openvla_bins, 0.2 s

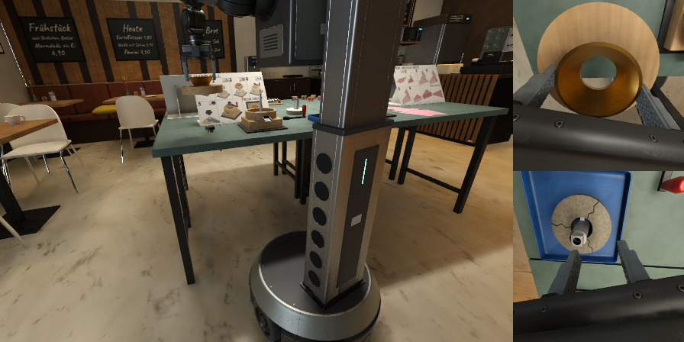R 399 -436 1247, 3 92 40, -57 -31 76, 50. L -235 -394 976, 4 92 40, 100 -5 2, 102. Base. Camera 1049, -4 -92 -40

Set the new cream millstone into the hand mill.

110 117 158 129 147 134 115 128 128 128 128 128 128 215 128 128 128
